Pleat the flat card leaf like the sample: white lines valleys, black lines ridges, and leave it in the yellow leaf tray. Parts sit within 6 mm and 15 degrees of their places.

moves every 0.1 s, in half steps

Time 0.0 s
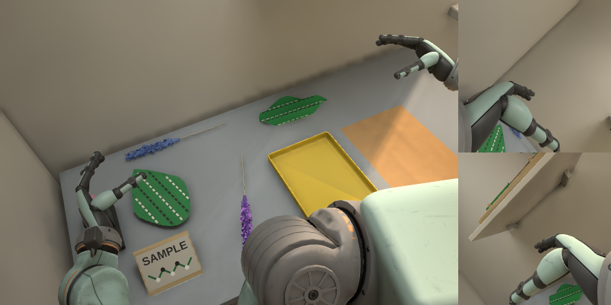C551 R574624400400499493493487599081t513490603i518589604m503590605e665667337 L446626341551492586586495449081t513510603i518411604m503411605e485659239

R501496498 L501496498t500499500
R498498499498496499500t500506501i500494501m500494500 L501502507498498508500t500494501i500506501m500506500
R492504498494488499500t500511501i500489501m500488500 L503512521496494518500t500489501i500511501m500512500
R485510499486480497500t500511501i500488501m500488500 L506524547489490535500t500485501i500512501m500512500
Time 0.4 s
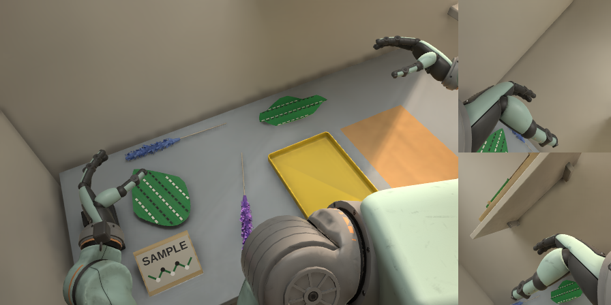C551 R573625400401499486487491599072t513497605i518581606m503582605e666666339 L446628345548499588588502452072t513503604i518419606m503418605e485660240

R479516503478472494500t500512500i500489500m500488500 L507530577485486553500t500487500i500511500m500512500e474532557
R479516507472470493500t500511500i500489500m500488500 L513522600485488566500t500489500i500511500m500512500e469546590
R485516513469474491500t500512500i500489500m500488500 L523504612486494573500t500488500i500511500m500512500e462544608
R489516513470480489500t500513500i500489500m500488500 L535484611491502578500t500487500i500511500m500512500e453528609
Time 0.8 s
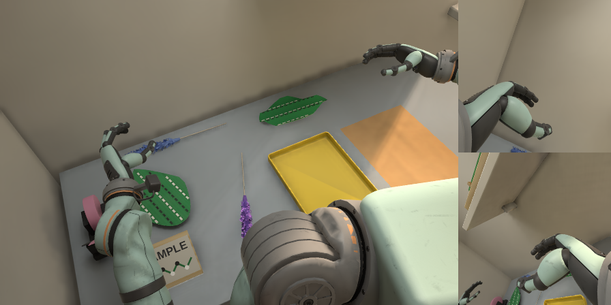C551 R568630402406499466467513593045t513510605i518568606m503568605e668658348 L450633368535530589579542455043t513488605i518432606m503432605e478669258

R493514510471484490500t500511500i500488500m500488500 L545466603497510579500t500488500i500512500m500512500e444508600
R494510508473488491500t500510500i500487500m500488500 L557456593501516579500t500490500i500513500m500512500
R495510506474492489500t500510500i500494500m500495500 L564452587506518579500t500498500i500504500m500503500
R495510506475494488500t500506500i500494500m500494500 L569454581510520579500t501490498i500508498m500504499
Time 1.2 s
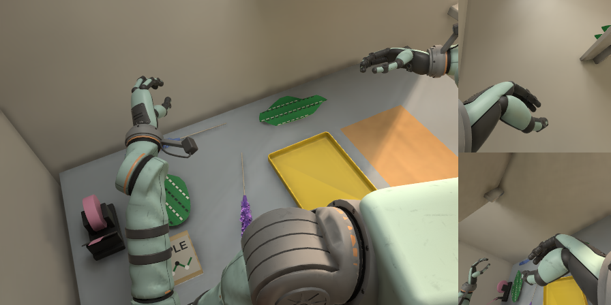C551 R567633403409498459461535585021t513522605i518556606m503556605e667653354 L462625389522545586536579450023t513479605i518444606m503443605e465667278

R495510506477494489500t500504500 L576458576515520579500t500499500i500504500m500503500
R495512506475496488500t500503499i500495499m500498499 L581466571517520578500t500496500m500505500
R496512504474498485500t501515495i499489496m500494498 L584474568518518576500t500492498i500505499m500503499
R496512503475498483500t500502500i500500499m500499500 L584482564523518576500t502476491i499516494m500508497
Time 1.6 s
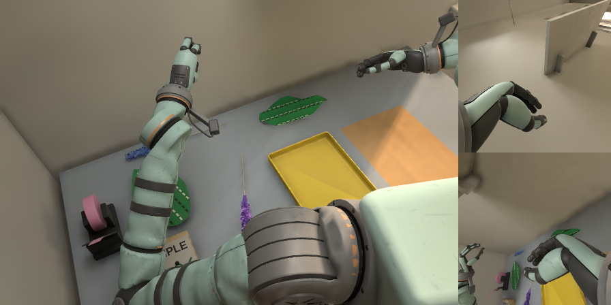C551 R565636405410499456463555575006t513531603i517548604m503552604e666648359 L479619406507542590478589460010t513471604i518450605m504447605e454658294

R496512504473500482500i500503501 L584492559525516577500t500497499i500503499m500502499
R496514504471502481500 L583502554528514574500t499507502i500495501m500499501
R498516504470504479500 L578510550531514573500
R500516504471506477500 L570516543536514571500
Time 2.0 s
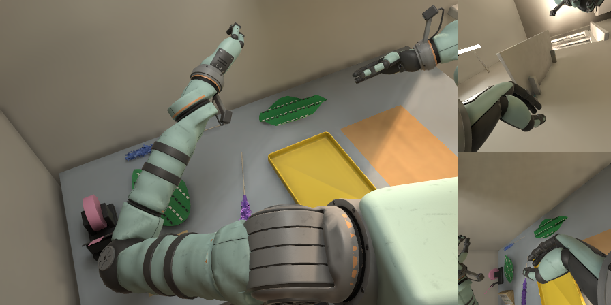C551 R564640407409502458474575561013t513527605i517553606m503552605e666642363 L496620418498521598429568484012t512472604i517449605m503448605e449648308

R500514504472508475500 L561520535540516569500i500498501
R503516504473512473500 L557520524542520563500
R504516504474514472500 L557518515546526561500
R505514507474514472500 L559518502544534560500
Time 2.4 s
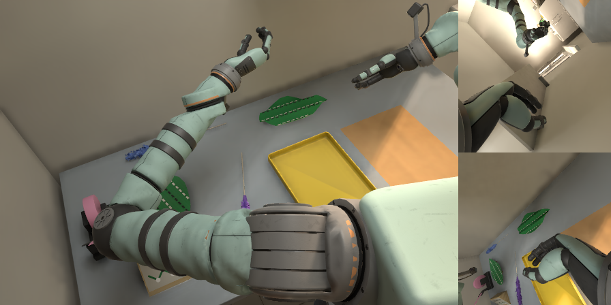C551 R565644408407511464493588546013t513527605i517553606m503552605e665635368 L508623423508492599406533511014t512474604i518447606m503447605e447640318

R509514509476516472500 L562520492539542557500
R510514507480518472500 L564526487533548554500
R509514509485518472500 L567532482528550556500
R507514508486516473500 L565540481522552560500
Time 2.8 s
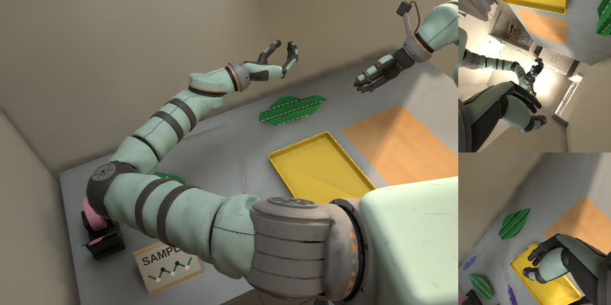C551 R566649411407528475520594529013t513527605i517553606m503552605e663628372 L525630420553479582415480549014t512474604i517447606m503447605e447626329

R505514507488514474500e479480516 L558546482516550562500
R503516508490514475500 L552552485515548565500
R499518506493514474500 L543556490516544568500
R497518505494512475500 L534556499517540569500
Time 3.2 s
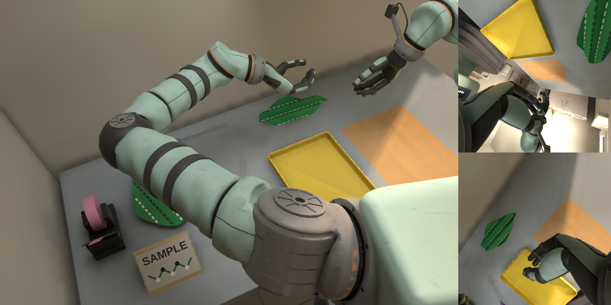C551 R567654414412544482540590519013t513527605i517553606m503552605e658623375 L536644417582504556457439567014t512474604i517447606m503447605e454613343

R495518506494512475500 L526554506519540570500
R490520506496514476500 L521552512522540569500
R487522505497514474500 L516548517525540566500
R484524505497514474500 L512540521528540565500e576450553
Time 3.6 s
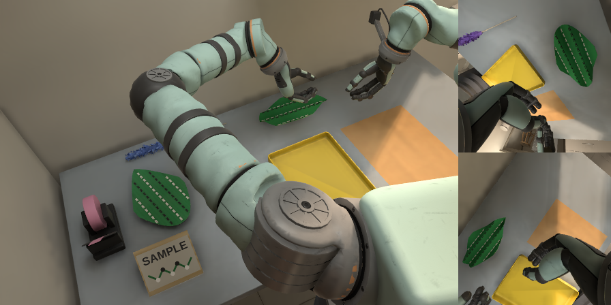C551 R564660416420559488558581510013t513527605i517553606m503552605e650619379 L540657420586540534514420558014t512474604i518447606m503447605e467603356

R482524505498516477500 L508534524529542563500
R480522504500516478500 L507526526529544559500
R481522502502516479500 L507520526526544555500
R484518501502516483500 L507512521522536546500
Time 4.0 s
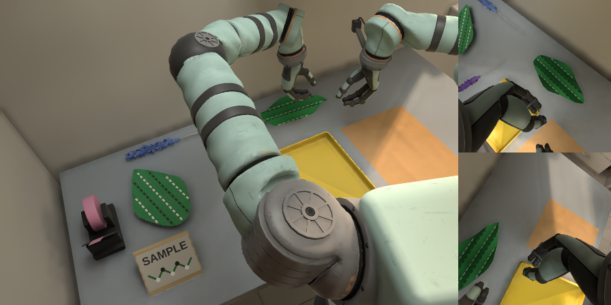C551 R560667417430572497571570502013t513527605i517553606m503552605e639617382 L541664426570569519563428529014t512474604i517447606m503447605e484593365

R489512499501512489500 L506506514515526532500
R493504496501506494500 L504502506507514517500
L503500499504506506500
hold
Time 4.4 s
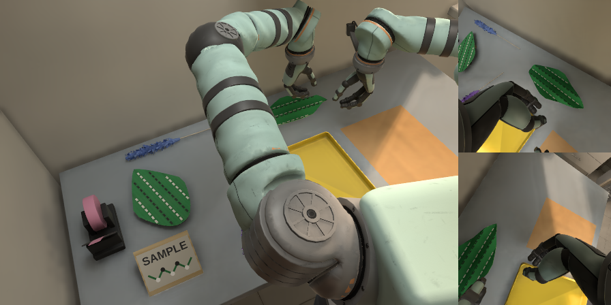C551 R559668418433574500574567499013t513527605i517553606m503552605e635616382 L541665427563576516573435518014t512474604i517447606m503447605e490591367

hold
R501498498
hold
R501496498
L503496495
R502496496
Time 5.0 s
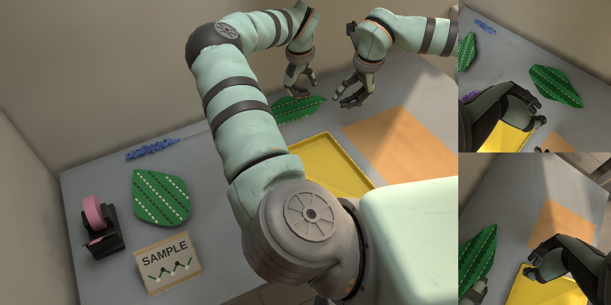C551 R559668418433574500574567499013t513527605i517553606m503552605e636616382 L541665427564575516573434518014t512474604i517447606m503447605e490591367

hold
L500496496
hold
hold
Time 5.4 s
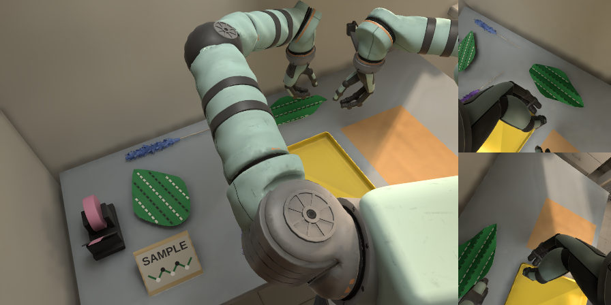C551 R559668417433574500574567499013t513527605i517553606m503552605e636616382 L541665427564575516573434518014t512474604i517447606m503447605e490591367

B499500506
B499500517
L499496497 B498500529
B497500539
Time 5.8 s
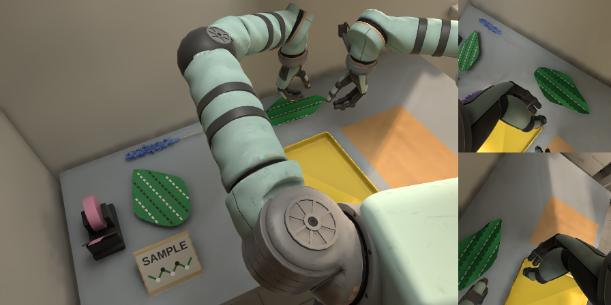C551 R553668416433574497574567503013t513527605i517553606m503552605e631616385 L534665425563576519572434522014t512474604i517447606m503447605e486591362

B496500549
B495500558
B494500565
B494500570
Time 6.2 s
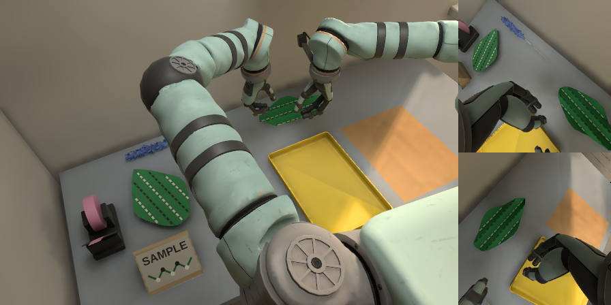C551 R531668409435574486573567516013t513527605i517553606m503552605e613616391 L511665414559575530567434534014t512474604i517447606m503447605e474591344

B494500574
B494500576
B493500576
R501496498 B493501574
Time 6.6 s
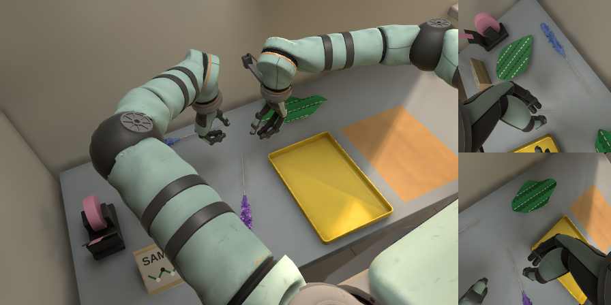C551 R507668395439574473568567530013t513527605i517553606m503552605e588616395 L486665396551575541559434547014t512474604i517447606m503447605e464591317

B494501570
B495500564
B495500556
B496500548
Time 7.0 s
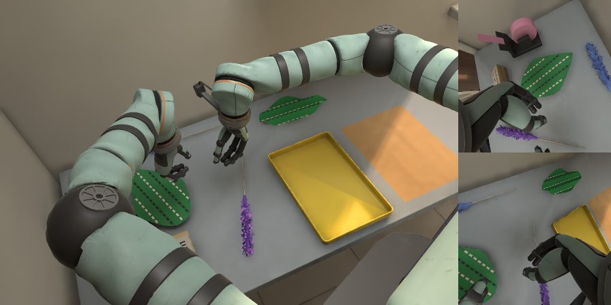C551 R485668376446574461560567544013t513527605i517553606m503552605e565616393 L465665373542575551548434558014t512474604i517447606m503447605e460591292

B497500538
B498500527
B499500515
hold
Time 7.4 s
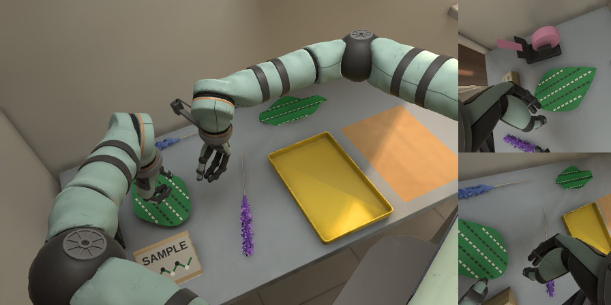C551 R476668365450574455555567550013t513527605i517553606m503552605e556616391 L456665360536575555542434563014t512474604i517447606m503447605e459591281

hold
hold
hold
hold
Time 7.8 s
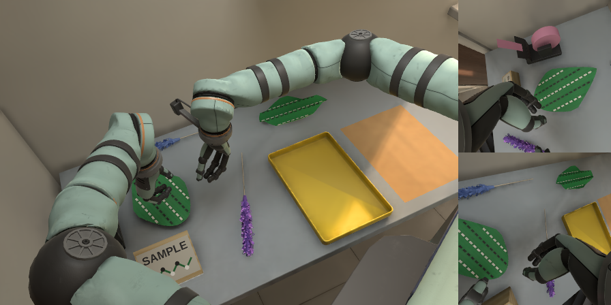C551 R476668366450574455555567550013t513527605i517553606m503552605e556616391 L456665360536575555541434563014t512474604i517447606m503447605e459591281

R496504498 L496504498
R488516501503500499500 L488516501
R478530505504500497500 L479530505
R471540506504502496500 L471540508
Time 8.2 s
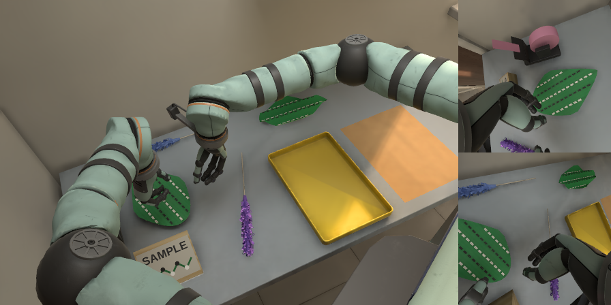C551 R473672366451575456556566550013t513527605i517553606m503552605e553618389 L454669361536575555541434563014t512474604i517447606m503447605e460594283

R469546505504502496500 L470546507
R471542506506502496500 L471544506
R478532505 L478532505
R487518503503500499500 L487518503
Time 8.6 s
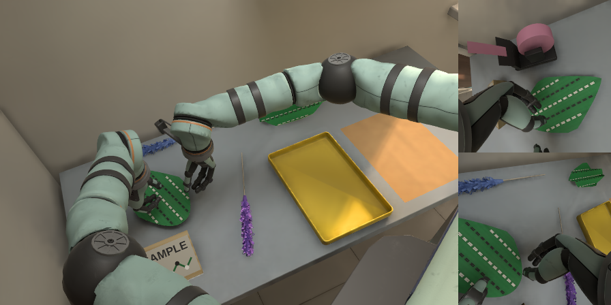C551 R466682368453578459559562552013t513527605i517553606m503552605e546621381 L447679363537575555541434563014t512474604i517447606m503447605e461603287

R497506501503500499500 L496508500
R501500498
hold
hold
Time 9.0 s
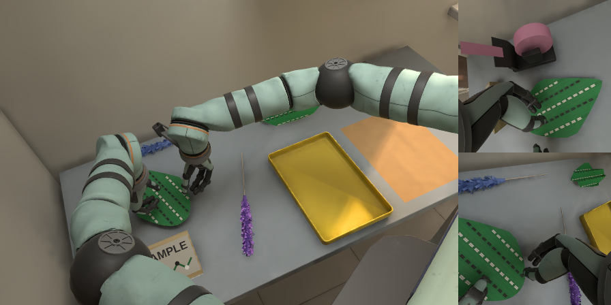C551 R465683368454579460559561552013t513527605i517553606m503552605e544621379 L446680363536575555541434563014t512474604i517447606m503447605e462604287

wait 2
R503494499
L501494498
hold
L504496497
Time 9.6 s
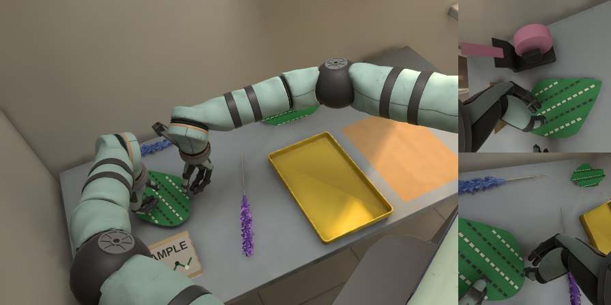C551 R465683368454579460559561552013t513527605i517553606m503552605e545621379 L446680363536575555541434563014t512474604i517447606m503447605e462604287

hold
hold
R503506499 L503506499
R504516497 L502516496
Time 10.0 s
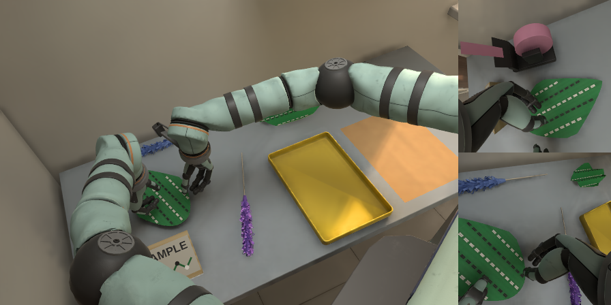C551 R465684368454579460559561552013t513527605i517553606m503552605e544622379 L446681363536575555541434563014t512474604i517447606m503447605e462605287

R504528497 L502526496500502500500
R501534498 L502534496
R498530495 L504530497
R495520491 L504520497
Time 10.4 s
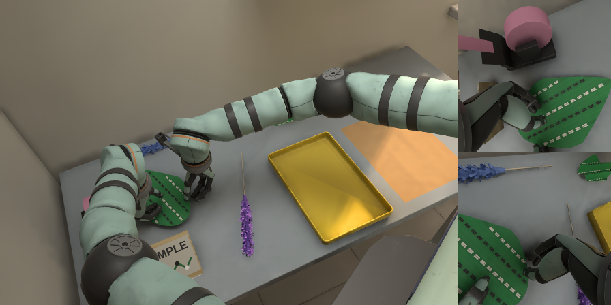C551 R465691367454579459559561552013t513527605i517553606m503552605e544626376 L446688363537575554542434563014t512474604i517447606m503447605e463610288

R494508490 L501508498
R492500489497500501500
R492498489496500503500
R491496491495500506500 Lm500497501
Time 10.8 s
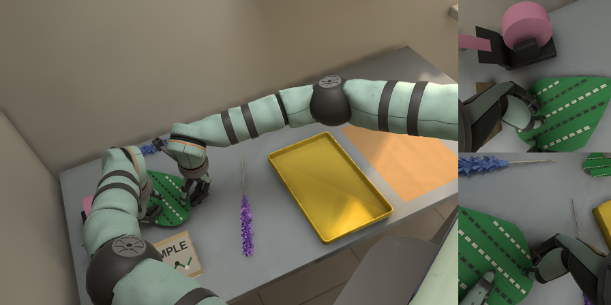C551 R463692365453578458559563552013t513527605i517553606m503552605e542627373 L446689363537575554542434563013t512474604i517447606m504450604e463611289

R495496493494500508500m500501500
R497496496495500506500 L504500500m500496502
R499496497 Lm500495502
hold
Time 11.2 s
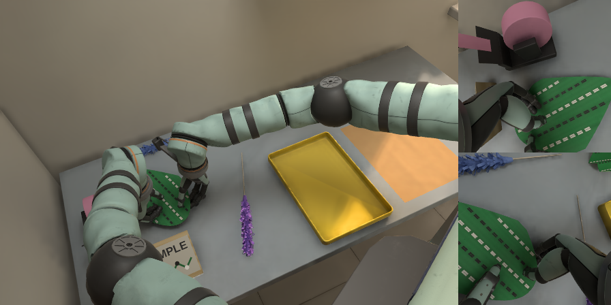C551 R461692364450575456556567549014t513527605i517553606m503552605e542628373 L446689363536576554542435563013t512474604i517447606m504449605e463611289

Lm500495502
hold
R502496501499500502500t500503500i500496500m500498500 L503498499t500502500i500497500m500491502
R504496502497500505500t500505500i500494500m500495500 L503486499t500505500i500495500m500488501
R504494500495500506500t500505500i500494500 L503470499m500487501
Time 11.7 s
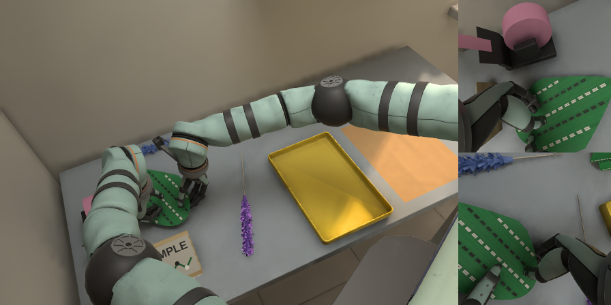C551 R461692364449573455555568549010t513528605i517551606m503551605e543628375 L446688363537576554542435563019t512476604i518445606m504444606e463610289

R504492500490500511500t500505500i500493500m500495500 L503446499m500491500
R506490501486500515500t500505500i500493500m500495500 L504426497m500501500
R506490501484500519500t500501500m500495500 L504418496m500505499
R506490501484500519500t500502499i500497499m500497500 L504418493503500499500
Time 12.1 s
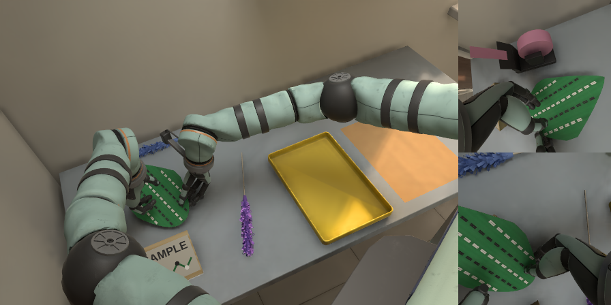C551 R461690364442563448547578542001t512531605i518544606m503545606e549631380 L446674363536575555542434563026t512479604i518443606m504439606e461600286

R505488503483500521500t501507498i500497499m500500499 L499422488504502497500
R505486503480500522500t501512496i500497499m500500499e535534515 L496428485504504497500
R505480503481500520500t502513496i500497499m500499499 L496434485504504497500m500501500
R507472504485500517500t501513496i500496499m500496499 L498440486504504497500
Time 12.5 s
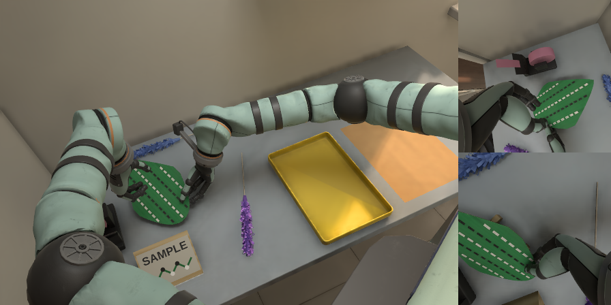C551 R462687365433546441534589530000t512533605i518542605m503545605e557637384 L445658360538573556542432560025t512479604i518443606m504442605e459591280

R513458502488500514500t501511496i499495498m500496498 L500450487502504496500
R518444500490500511500i499494498 L499460488502502496500
R530428499491500509500i499493497 L499470493503502499500
R541418498491500509500 L501478494503502499500
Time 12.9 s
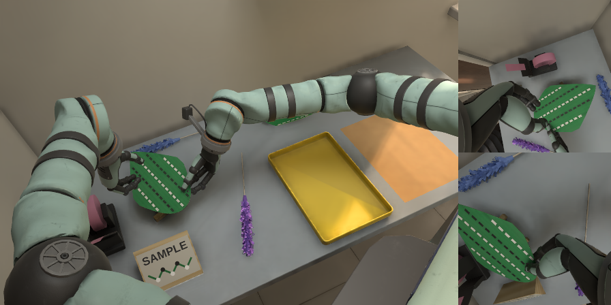C551 R465675365430535438526594523000t513534604i518543606m503544605e564636390 L444650358541571557542430558024t512479604i518443606m504442605e458586276

R552416494491498509500 L503482495
R559422489491496509500 L502484496
R570434481490496511500e561504526 L502488496
R578444474488494510500e566512519 L502492496
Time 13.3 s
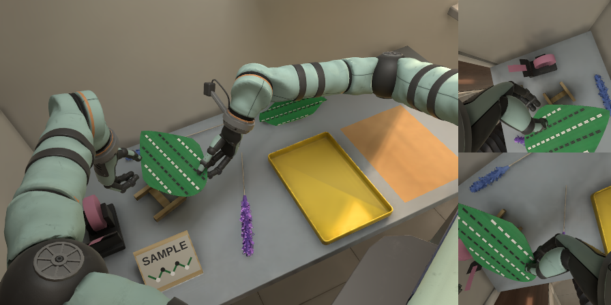C551 R478658363428526436519597518000t513534604i518542605m503544605e578635398 L444647357542571557542429557024t512479604i518443606m504442605e458585275

R581450471489492508500e565508517 L502492496
R577454471491492509500
R560464478492494507500 L502496496
R541476485494494504500
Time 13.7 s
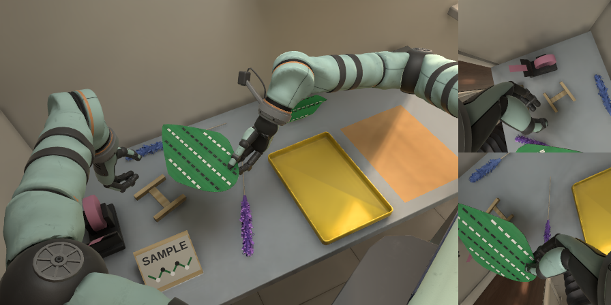C551 R494649357429517431512599512000t513534604i518542605m503544605e591636401 L444646357542571557542429557024t512479604i518443606m504442605e458584275

R521488490 L499496497
hold
hold
hold
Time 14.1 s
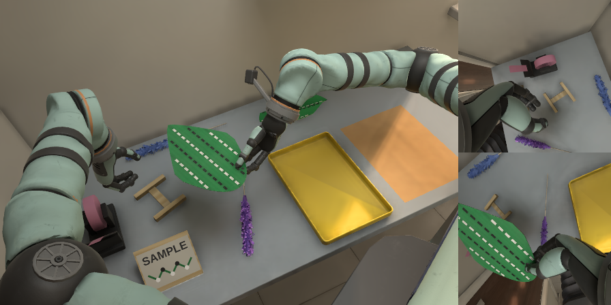C551 R497648356430516430511599511000t513534604i518542605m503544605e593636401 L444646357542571557542429557024t512479604i518443606m504442605e458584275

hold
hold
B498498496
B490493483
B480487466
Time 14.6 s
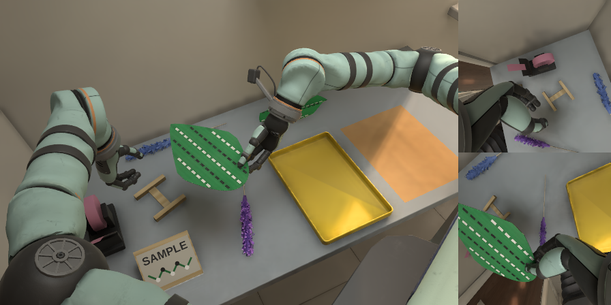C551 R499648357429516431512599511000t513534604i518542605m503544605e598636401 L446647360543571556543429556024t512479604i518443606m504442605e460584277

B472481451
B467477441
L512494499500502500500 B464476437
B465477439
